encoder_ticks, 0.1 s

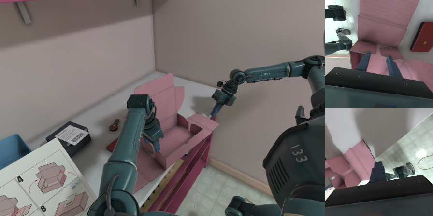R joints 113 77 -122 114 -76 55 -123, 435 -293 807, 23 39 -89, -40 -80 -45, 0. L joints 90 29 -82 87 -85 88 -41, 510 84 858, 1 -19 -98, 99 -14 4, 46. Torso joints 247. Base. Camera 181 413 1359, 52 -62 -58, -78 -63 -2
3337,2925,660,3341,1182,2677,649,0,3070,2382,1110,3036,1076,3046,1584,46,247,0,0,2048

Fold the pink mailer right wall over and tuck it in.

3337,2924,660,3340,1183,2677,649,1,3064,2371,1108,3026,1084,3052,1586,46,247,0,0,2048
